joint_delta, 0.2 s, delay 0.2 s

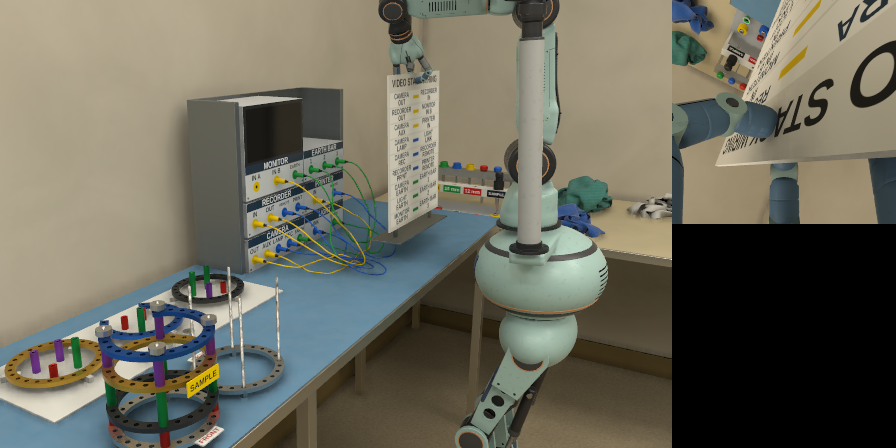R joints -21 -7 97 -35 100 19, 334 -27 496, -1 -59 -81, 100 0 -1, 0, tips 0 -13 132, 5 3 133, -5 3 133. Torso joints 320. Base. Camera -363 1648 606, 47 -84 -28, -87 -49 0

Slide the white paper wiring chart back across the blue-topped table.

R408563432516556575515t500518485i476487473m523486475 B500500500
